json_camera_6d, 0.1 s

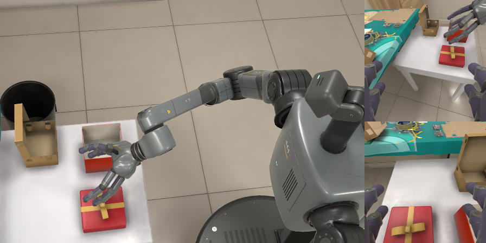R -286 168 1732, -84 41 36, -17 -82 54, 149, tips 22 -84 176, 22 84 176, -22 84 176, -22 -84 176. L -253 401 1466, -45 -29 85, 89 -23 40, 151, tips 22 88 176, 22 -88 176, -22 -88 176, -22 88 176. Camera 1725, 9 -54 -84
{"right": {"position": [-0.286, 0.168, 1.732], "rotation": [-0.522, -0.390, -0.759, -0.171, -0.824, 0.541], "gripper": 0.149, "thumb": [0.022, -0.084, 0.176], "index": [0.022, 0.084, 0.176], "middle": [-0.022, 0.084, 0.176], "ring": [-0.022, -0.084, 0.176]}, "left": {"position": [-0.253, 0.401, 1.466], "rotation": [-0.077, -0.930, -0.358, 0.890, -0.226, 0.396], "gripper": 0.151, "thumb": [0.022, 0.088, 0.176], "index": [0.022, -0.088, 0.176], "middle": [-0.022, -0.088, 0.176], "ring": [-0.022, 0.088, 0.176]}}

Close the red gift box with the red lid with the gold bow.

{"right": {"position": [-0.284, 0.175, 1.733], "rotation": [-0.517, -0.390, -0.762, -0.171, -0.825, 0.539], "gripper": 0.149, "thumb": [0.022, -0.084, 0.175], "index": [0.022, 0.084, 0.175], "middle": [-0.022, 0.084, 0.175], "ring": [-0.022, -0.084, 0.176]}, "left": {"position": [-0.253, 0.400, 1.466], "rotation": [-0.077, -0.930, -0.358, 0.890, -0.226, 0.396], "gripper": 0.151, "thumb": [0.022, 0.088, 0.176], "index": [0.022, -0.088, 0.176], "middle": [-0.022, -0.088, 0.176], "ring": [-0.022, 0.088, 0.176]}}
